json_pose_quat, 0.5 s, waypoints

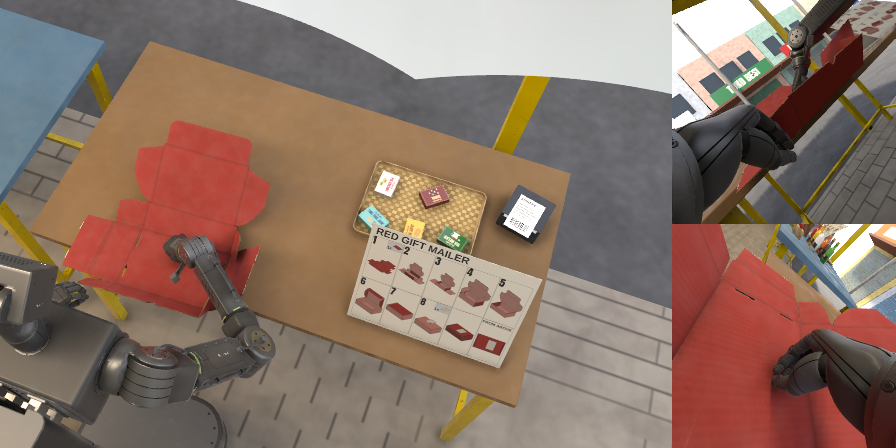R 453 -11 815, 0 0 -100, 37 93 0, 2, tips 13 32 104, 18 46 105, 3 47 105, -11 47 102, -23 49 92. L 265 175 811, 57 -29 -77, -68 34 -64, 2, tips 13 -32 105, 17 -46 105, 3 -47 105, -10 -47 102, -23 -49 91. Base. Camera -138 -606 2533, 44 12 -89, 34 -94 4
{"right": {"position": [0.453, -0.011, 0.815], "rotation": [0.001, 0.189, 0.982, 0.000], "gripper": 0.002, "thumb": [0.013, 0.032, 0.104], "index": [0.018, 0.046, 0.105], "middle": [0.003, 0.047, 0.105], "ring": [-0.011, 0.047, 0.102], "little": [-0.023, 0.049, 0.092]}, "left": {"position": [0.265, 0.175, 0.811], "rotation": [0.179, -0.493, 0.800, -0.293], "gripper": 0.002, "thumb": [0.013, -0.032, 0.105], "index": [0.017, -0.046, 0.105], "middle": [0.003, -0.047, 0.105], "ring": [-0.010, -0.047, 0.102], "little": [-0.023, -0.049, 0.091]}, "base": [0.000, 0.000, 0.000]}

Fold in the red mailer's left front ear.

{"right": {"position": [0.452, -0.012, 0.806], "rotation": [0.000, 0.190, 0.982, -0.001], "thumb": [0.012, 0.032, 0.104], "index": [0.017, 0.047, 0.105]}, "left": {"position": [0.337, 0.175, 0.852], "rotation": [0.135, -0.406, 0.857, -0.288], "ring": [-0.010, -0.048, 0.102]}}
